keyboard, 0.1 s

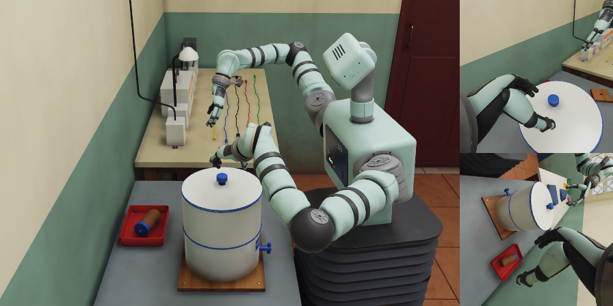R -66 694 1559, -46 88 7, 9 13 -99, 69, tips 13 -1 104, 18 80 105, 4 80 105. L 7 681 1200, 15 86 49, 95 1 -30, 61, tips 13 -2 105, 17 -76 106, 3 -76 106. Base. Camera 1081, 0 47 88, 100 0 0

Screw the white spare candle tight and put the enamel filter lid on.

R> x1 L> d14 r6 s16 e2
